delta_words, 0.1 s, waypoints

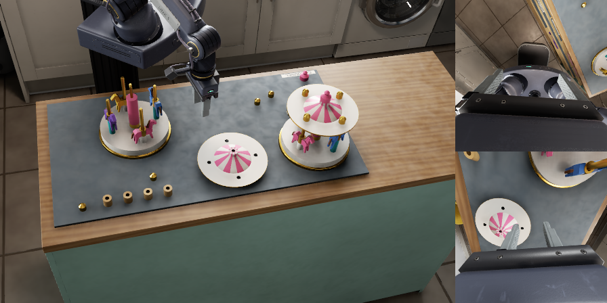R -13 1112 1100, -1 100 0, -43 -1 90, 47. L 71 853 1594, 0 100 0, -43 0 -90, 110. Base. Camera 1276, 4 76 64, 100 -6 0

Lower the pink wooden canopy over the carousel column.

R right 69 down 48 near 50 ccw 3 L away 1 B500500501
